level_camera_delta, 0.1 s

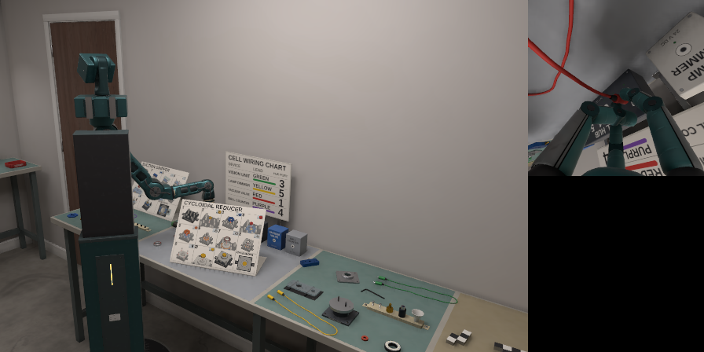R -190 872 2080, 46 80 38, 29 -54 79, 17, tips 0 22 125, 13 8 156, -11 6 153. Base. Camera 1805, 1 28 96, 100 -3 0

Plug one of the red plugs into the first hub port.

R504516503498495501485t500500500i488493494m514492492 B500500500
